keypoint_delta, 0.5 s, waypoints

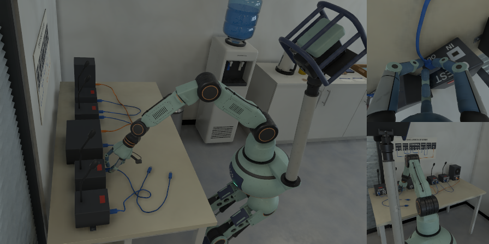R -197 1021 1116, -48 86 -18, -62 -48 -63, 19, tips 0 -19 145, 17 10 146, -14 1 143. Base. Camera 1821, 8 54 84, 99 -14 0

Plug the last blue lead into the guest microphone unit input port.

R508493502512508512488489487t500492501i506503501m489514505 B500500500
